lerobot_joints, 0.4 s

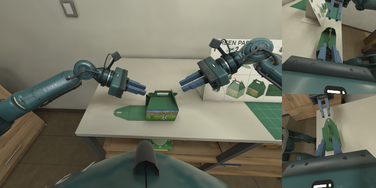R joints 58 59 -46 108 -62 75 -49, 425 -150 1036, -3 79 -61, 100 3 0, 23. L joints 58 45 -59 113 -73 49 -38, 422 7 1012, 3 -90 -43, -100 -3 -1, 18. Torso joints 370. Base. Head 2 45. Camera 111 2 1300, 71 2 -71, 3 -100 0
{"right_j1.pos": 58.1, "right_j2.pos": 58.7, "right_j3.pos": -45.8, "right_j4.pos": 108.2, "right_j5.pos": -61.7, "right_j6.pos": 74.7, "right_j7.pos": -48.9, "right_grip.pos": 21, "left_j1.pos": 58.0, "left_j2.pos": 45.2, "left_j3.pos": -59.1, "left_j4.pos": 113.1, "left_j5.pos": -72.9, "left_j6.pos": 48.6, "left_j7.pos": -38.4, "left_grip.pos": 16, "t1.pos": 370.0, "forward.pos": 0.0, "left.pos": 0.0, "turn_left.pos": 0.0, "pan.pos": 1.9, "tilt.pos": 45.0}

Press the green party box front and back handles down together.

{"right_j1.pos": 72.2, "right_j2.pos": 49.6, "right_j3.pos": -54.9, "right_j4.pos": 109.9, "right_j5.pos": -73.8, "right_j6.pos": 83.7, "right_j7.pos": -32.8, "right_grip.pos": 23, "left_j1.pos": 51.8, "left_j2.pos": 57.1, "left_j3.pos": -53.9, "left_j4.pos": 112.7, "left_j5.pos": -63.5, "left_j6.pos": 55.5, "left_j7.pos": -51.4, "left_grip.pos": 16, "t1.pos": 370.0, "forward.pos": -0.1, "left.pos": 0.0, "turn_left.pos": 0.0, "pan.pos": 1.8, "tilt.pos": 45.0}
